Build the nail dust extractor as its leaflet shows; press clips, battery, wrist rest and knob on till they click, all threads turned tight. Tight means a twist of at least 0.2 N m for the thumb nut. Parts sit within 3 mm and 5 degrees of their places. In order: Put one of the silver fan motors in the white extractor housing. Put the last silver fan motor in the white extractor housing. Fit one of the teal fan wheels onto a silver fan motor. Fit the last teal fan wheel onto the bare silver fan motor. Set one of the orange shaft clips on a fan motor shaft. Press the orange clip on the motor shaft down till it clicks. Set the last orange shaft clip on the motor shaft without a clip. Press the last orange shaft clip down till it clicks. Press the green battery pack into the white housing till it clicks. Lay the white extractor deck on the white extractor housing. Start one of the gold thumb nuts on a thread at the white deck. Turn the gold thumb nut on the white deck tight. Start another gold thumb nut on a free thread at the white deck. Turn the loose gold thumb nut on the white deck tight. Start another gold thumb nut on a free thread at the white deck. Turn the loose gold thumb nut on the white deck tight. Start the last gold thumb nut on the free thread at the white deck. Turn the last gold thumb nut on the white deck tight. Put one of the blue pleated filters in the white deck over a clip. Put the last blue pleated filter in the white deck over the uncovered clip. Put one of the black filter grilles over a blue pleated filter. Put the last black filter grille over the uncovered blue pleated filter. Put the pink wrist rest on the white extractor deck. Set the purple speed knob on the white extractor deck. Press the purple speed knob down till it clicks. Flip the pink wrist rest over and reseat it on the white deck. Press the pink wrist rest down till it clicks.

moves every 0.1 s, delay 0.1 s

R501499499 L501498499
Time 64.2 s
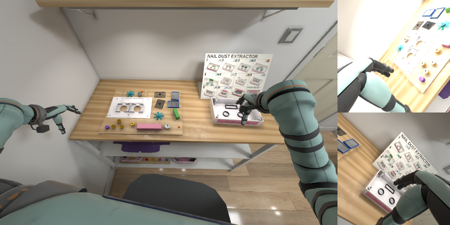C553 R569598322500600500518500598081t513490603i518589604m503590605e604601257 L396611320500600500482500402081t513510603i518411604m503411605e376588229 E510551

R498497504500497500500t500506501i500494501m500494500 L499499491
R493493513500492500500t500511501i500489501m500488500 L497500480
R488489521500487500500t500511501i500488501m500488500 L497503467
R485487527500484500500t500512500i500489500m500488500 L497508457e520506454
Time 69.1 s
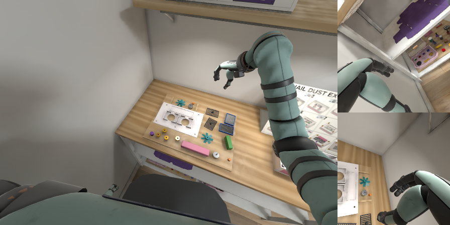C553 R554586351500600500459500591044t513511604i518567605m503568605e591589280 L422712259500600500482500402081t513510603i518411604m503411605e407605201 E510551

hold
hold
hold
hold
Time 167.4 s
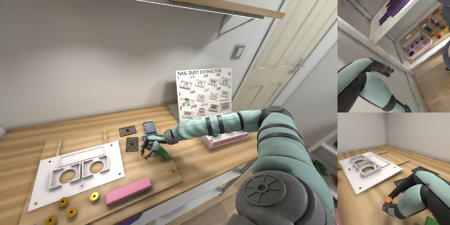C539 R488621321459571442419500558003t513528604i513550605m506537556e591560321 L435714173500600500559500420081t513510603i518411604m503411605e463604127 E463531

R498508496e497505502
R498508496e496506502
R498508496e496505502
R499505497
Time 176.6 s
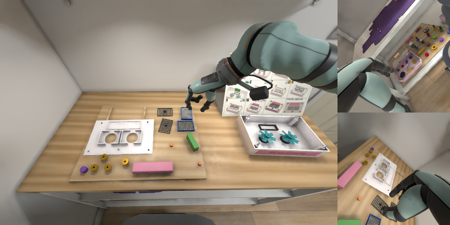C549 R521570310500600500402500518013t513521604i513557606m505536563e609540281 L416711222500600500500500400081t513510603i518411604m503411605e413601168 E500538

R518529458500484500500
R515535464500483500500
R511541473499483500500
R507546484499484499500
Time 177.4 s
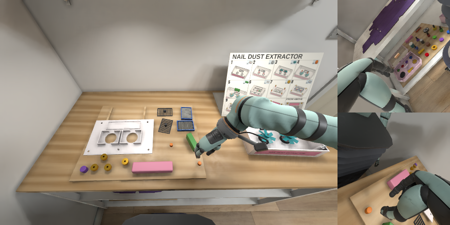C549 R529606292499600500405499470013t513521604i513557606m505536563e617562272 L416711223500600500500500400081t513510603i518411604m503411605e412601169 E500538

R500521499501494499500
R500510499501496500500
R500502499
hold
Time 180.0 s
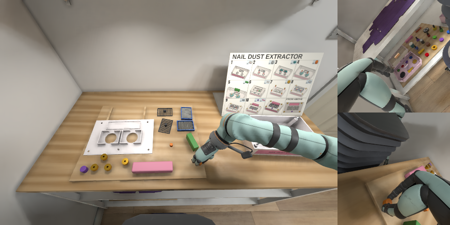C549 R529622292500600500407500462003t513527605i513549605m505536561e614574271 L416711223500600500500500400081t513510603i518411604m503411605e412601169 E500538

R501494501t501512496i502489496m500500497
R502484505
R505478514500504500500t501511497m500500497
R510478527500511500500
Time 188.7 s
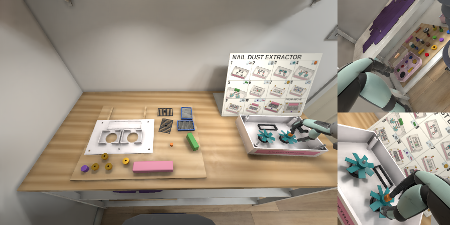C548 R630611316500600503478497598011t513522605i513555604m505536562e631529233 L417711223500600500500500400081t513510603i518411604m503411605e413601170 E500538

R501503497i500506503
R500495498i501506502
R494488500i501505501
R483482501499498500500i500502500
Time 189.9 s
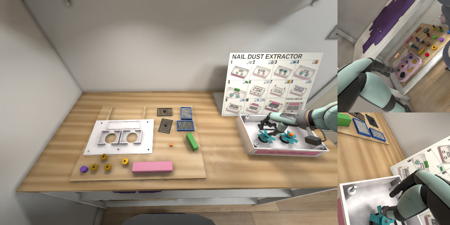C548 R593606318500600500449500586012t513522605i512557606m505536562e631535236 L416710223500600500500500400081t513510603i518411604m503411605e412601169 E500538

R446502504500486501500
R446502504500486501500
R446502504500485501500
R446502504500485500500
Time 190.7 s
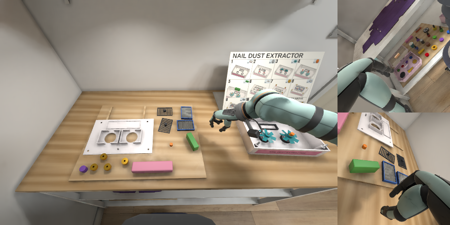C549 R546608322500600499417501556012t513522605i512557606m505536562e622562265 L416710222500600500500500400081t513510603i518411604m503411605e412600168 E500538

R447502500501486500500
R447502497500486501500
R447502492500486501500
R452502485500486501500
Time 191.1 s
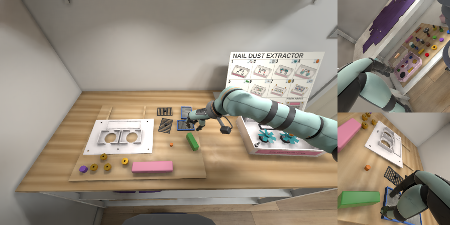C549 R522610323501600499407501537012t513522605i512557606m505536562e607569280 L416710222500600500500500400081t513510603i518411604m503411605e412600168 E500538

R462502477500487501500
R473503474501490500500
R482505478501492500500
R489505486500495501500
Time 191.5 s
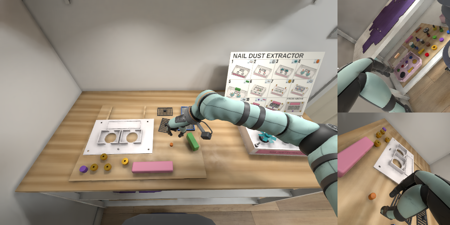C549 R505611314501600500402501518012t513522605i512557606m505536562e596573287 L416710222500600500500500400081t513510603i518411604m503411605e413600168 E500538

R495503493
R499500498500499500500
hold
hold
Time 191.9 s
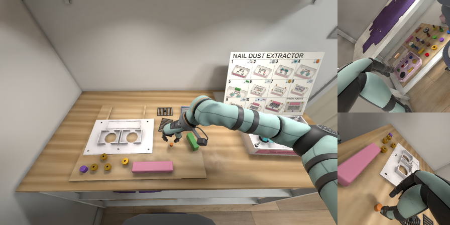C549 R502613311500600500401500513012t513522605i512557606m505536562e594575287 L416710222500600500500500400081t513510603i518411604m503411605e412600168 E500538

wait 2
R502499499
hold
R501499499
hold
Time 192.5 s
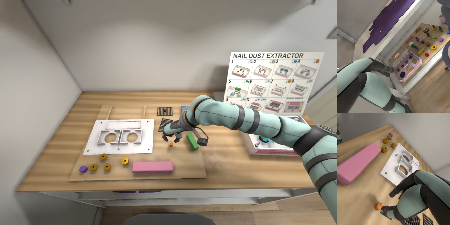C549 R502613311500600500401500513012t513522605i512557606m505536562e594574287 L416710222500600500500500400081t513510603i518411604m503411605e412600168 E500538

hold
R501503499
R501507499
R501510500
R501512500
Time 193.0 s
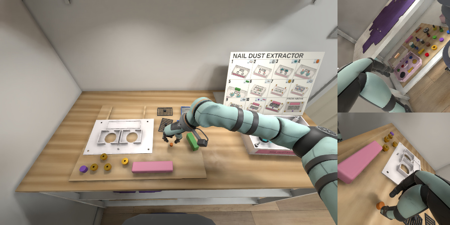C549 R502616311500600500401500513012t513522605i512557606m505536562e594576287 L416710222500600500500500400081t513510603i518411604m503411605e412600168 E500538

R500511499
R500509499
R501506499
R501504499
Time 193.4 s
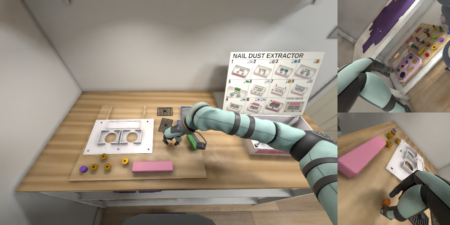C549 R502621311500600500401500513012t513522605i512557606m505536562e594579286 L416710222500600500500500400081t513510603i518411604m503411605e412600168 E500538

R500502499
hold
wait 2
Rt500505500i501493500
hold
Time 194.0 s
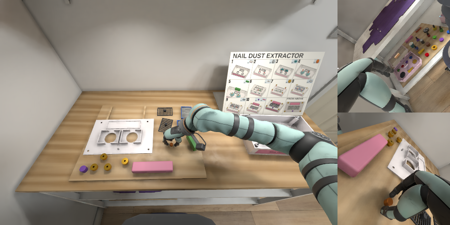C549 R502622311500600500401500513012t513522605i512557606m505536562e594580285 L416710222500600500500500400081t513510603i518411604m503411605e412600168 E500538

Rt500505500i501492500
Rt500505500i501492500
Rt500503500
Rt500504499i500494498
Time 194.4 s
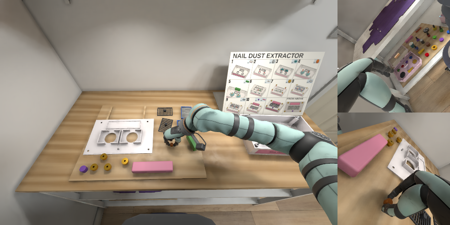C549 R502622311500600500401500513004t513526605i513550607m505536562e594580285 L416710222500600500500500400081t513510603i518411604m503411605e412600168 E500538

Rt501508497i501491496m500500498
Rt501512496i502489495m500500497
R502493499
R505484500t501514496i502488496m500500497
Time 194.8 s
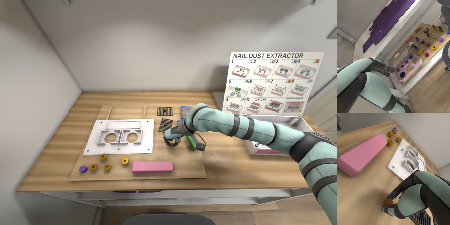C549 R502622311500600500401500513003t513527605i513548606m505536561e594580285 L416710222500600500500500400081t513510603i518411604m503411605e412600168 E500538

R515478500500503501500m500500497
R528476501500509501500t502513496
R540479502500515500500m500500497
R548485503499517500500
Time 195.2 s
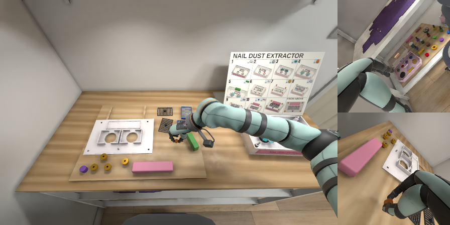C549 R509614312500600500402499520002t512528604i513548606m506536557e601574283 L416710222500600500500500400081t513510603i518411604m503411605e413600168 E500538

R552490503499518500500
R552493503500518500500m500500498
R552494504500518499500e532483463
R552495504500518499500
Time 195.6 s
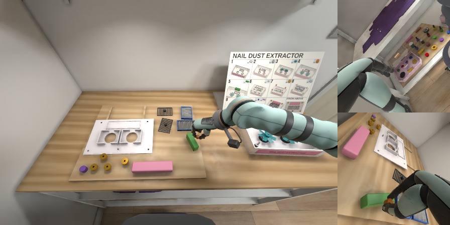C549 R531609313499600500411499545002t512528604i513548606m506536555e617565270 L416710222500600500500500400081t513510603i518411604m503411605e412600168 E500538

R552495503500518499500m500501498
R552495503500518500500
R552495504500519500500
R552495504500519499500
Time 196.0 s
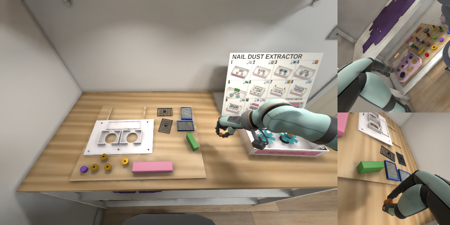C548 R554608315499600500427499568003t512528604i513548606m506537553e628556254 L416711223500600500500500400081t513510603i518411604m503411605e412601169 E500538

R552494504500518499500
R552494503500518500500
R552495503500518500500
R551495504500519499500
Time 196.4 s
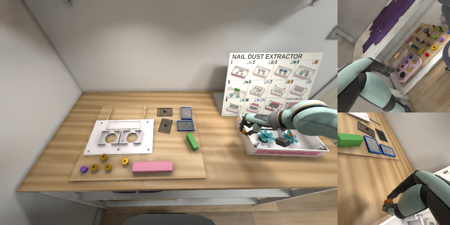C548 R577606317499600500449500586003t512528604i513548606m506537553e632542241 L416711223500600500500500400081t513510603i518411604m503411605e412601169 E500538

R548497503500518499500
R542500503500515499500
R533504502500511499500
R522508501500506500500
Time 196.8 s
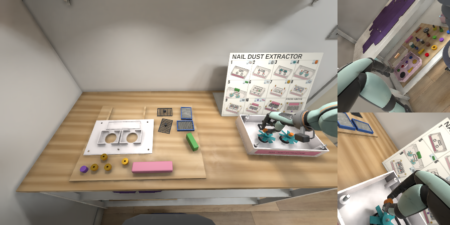C548 R598606319500600500473500596003t512528604i513548606m506537553e631533235 L416711223500600500500500400081t513510603i518411604m503411605e412601169 E500538

R512507500
R504503500500501499500
hold
hold
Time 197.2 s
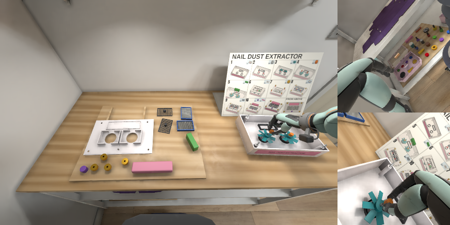C548 R605609320500600500478500598003t512528604i513548606m506537553e631533234 L416710223500600500500500400081t513510603i518411604m503411605e412601169 E500538

hold
hold
hold
R499498499t503512496
R498498499
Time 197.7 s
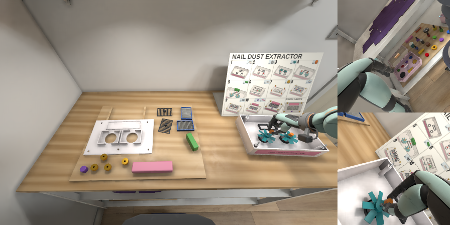C548 R605609320500600500479500598003t512528604i513548606m506537553e631533234 L416711223500600500500500400081t513510603i518411604m503411605e412601169 E500538

hold
hold
hold
R500499499
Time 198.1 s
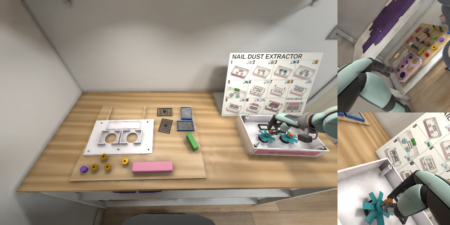C548 R604609320500600500478500598003t514528604i513549606m506537553e631533235 L416711223500600500500500400081t513510603i518411604m503411605e412601169 E500538

R499501499
R499503500
R499503500
R500502499
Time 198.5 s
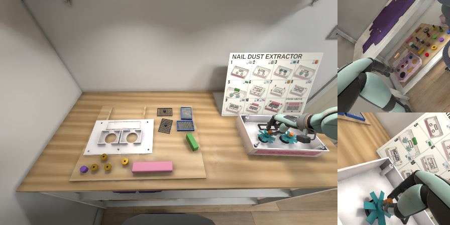C548 R604611320500600500478500598003t514528604i513549606m506537553e631534235 L416711223500600500500500400081t513510603i518411604m503411605e412601169 E500538

R500502499
R499502499
R499502499
R499502499
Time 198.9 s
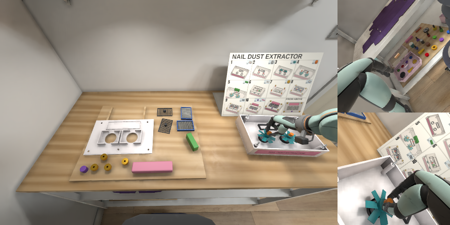C548 R604612320500600500479500598002t514528604i513548606m506537553e632536235 L416711223500600500500500400081t513510603i518411604m503411605e412601169 E500538

Rt500511497i502487495
hold
hold
Rt501508498i502492497
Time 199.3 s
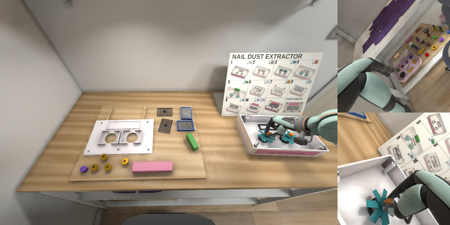C548 R604613320500600500479500598003t513527605i513548606m506537553e632536235 L416711223500600500500500400081t513510603i518411604m503411605e412601169 E500538

Rt501502500i500499500
R499497499t501500500i500501500
R499496499t501499500i499502500
R500495500t500498500i499502500
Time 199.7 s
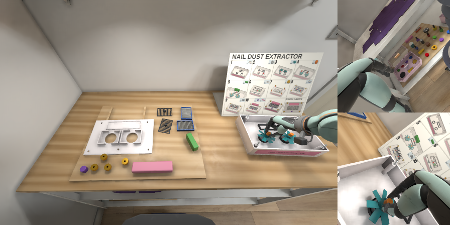C548 R604613319500600500479500598005t513526605i513550606m506537553e632536235 L416711223500600500500500400081t513510603i518411604m503411605e412601169 E500538

R500494499i499502500
R500491497t500494499i500508499m500500502
R501489494t500495499i500507499m500498503
R503492490t500498500m500499506
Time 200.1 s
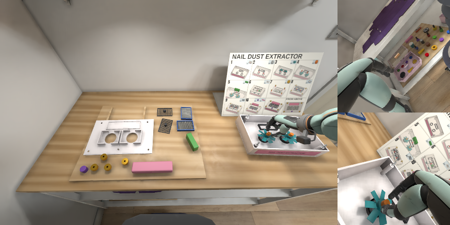C549 R605610319500600500478500598010t513523605i513554606m506537554e631534235 L416711223500600500500500400081t513510603i518411604m503411605e412601169 E500538

R503496487i500502500
R502500491m500500505
R501503496m500500502
R500504499m500500502
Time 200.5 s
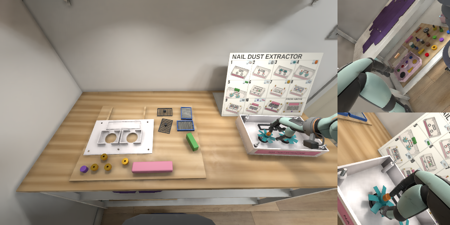C548 R606610315500600500478500598013t513521605i513558605m506536560e630529232 L416711223500600500500500400081t513510603i518411604m503411605e412601169 E500538

R499504500i500499500m500500502
R499505499
R500507499
R501509499
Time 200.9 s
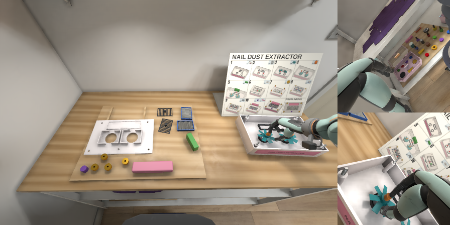C548 R606611316500600501479499598012t513522605i513557605m506536561e631530233 L416711223500600500500500400081t513510603i518411604m503411605e412601170 E500538

R501511499
R501513498i500501501
R501515498
Rt499500500
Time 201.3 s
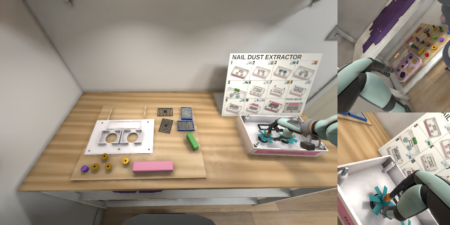C548 R606611316500600503479498598012t513522605i513556604m506536562e631531234 L417711223500600500500500400081t513510603i518411604m503411605e413601170 E500538

Ri500502502
R502515498i500503502
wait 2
R502516498i500504502
R502517498
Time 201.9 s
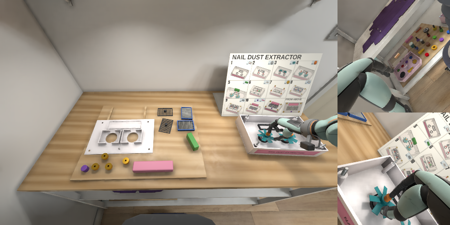C548 R606611317500600503479497598011t513522605i513555605m506536562e632531234 L417711224500600500500500400081t513510603i518411604m503411605e413601170 E500538

Ri500505502
hold
hold
R501507498i500506502
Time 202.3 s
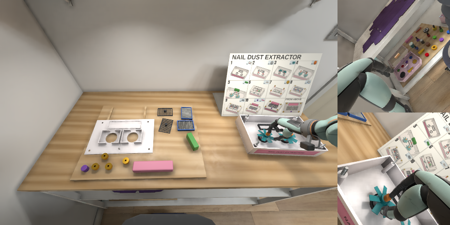C548 R606611317500600503479497598011t513522605i513555605m506536562e632531234 L417711224500600500500500400081t513510603i518411604m503411605e413601170 E500538

R501497498i501507502
R501492500
R500487500i500503501
R499481499i499497499
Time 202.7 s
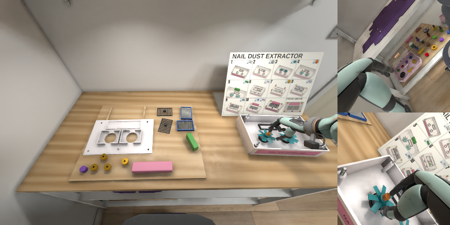C549 R606609315500600500479500598014t513522605i513561607m506536562e630528232 L416710222500600500500500400081t513510603i518411604m503411605e412601169 E500538

R498478498
R499479499i500496499
R500482500i500498499
R500489500
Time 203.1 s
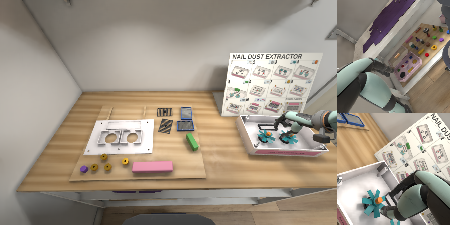C548 R606601315500600500479500598013t512522605i513558606m506536562e628523231 L416710223500600500500500400081t513510603i518411604m503411605e412601169 E500538

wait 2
R499499499
hold
Rt500499500i500502501m499501502
Rt500492501i500510502m499501510
Rt500481501i500521501m498510528
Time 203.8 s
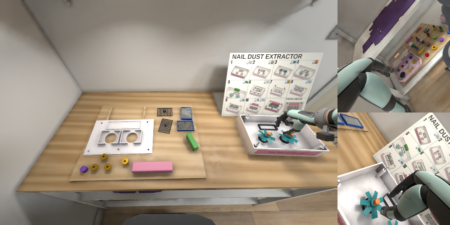C548 R606599315500600500478500598013t512521605i513557605m505536562e628521230 L416710223500600500500500400081t513510603i518411604m503411605e412601169 E500538

Rt500473499i503526499m498535539
Rt500475497i503522497m498547533
Ri505513497m500543516
Rm501525502
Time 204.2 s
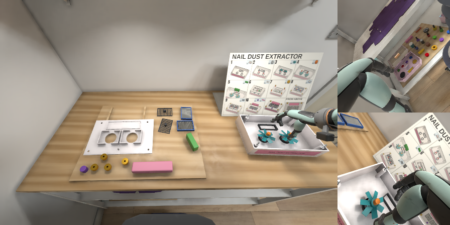C548 R606599315500600500478500598064t512497605i515584606m503564603e628522230 L416710223500600500500500400081t513510603i518411604m503411605e412601169 E500538

Rm501511499
hold
Rm500502500
hold
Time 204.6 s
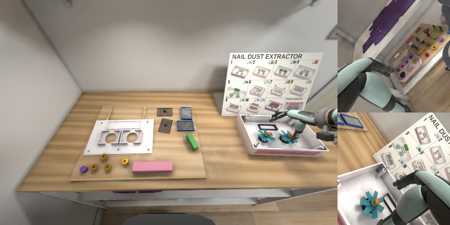C548 R606599315500600500478500598081t512489603i518586605m504590605e628522230 L416711223500600500500500400081t513510603i518411604m503411605e412601169 E500538

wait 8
R488499502t500502501i500501500m500498500
R474501505500499500500
R462503507500498500500
R454504509500498500500
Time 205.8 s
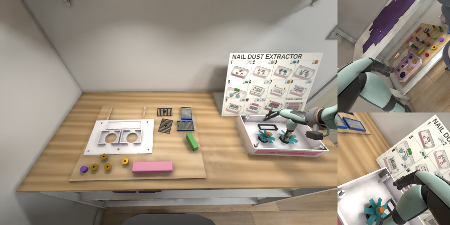C548 R598600317500600500478500597081t512491604i518587605m504588605e629525232 L416711223500600500500500400081t513510603i518411604m503411605e412601169 E500538

R449503510500498500500
R447503511501497500500e501545533
R446504511501497501500
R446504510500498500500
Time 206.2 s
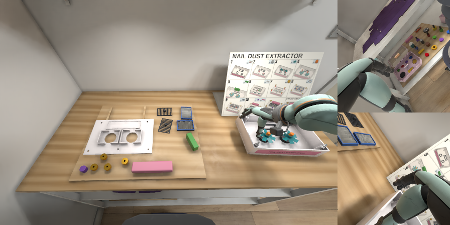C549 R576602321500600500474500597081t512491604i518587605m504588605e631543242 L416710222500600500500500400081t513510603i518411604m503411605e412600169 E500538

R447504510500498500500
R447504510500497500500
R447504508500497500500
R447505504
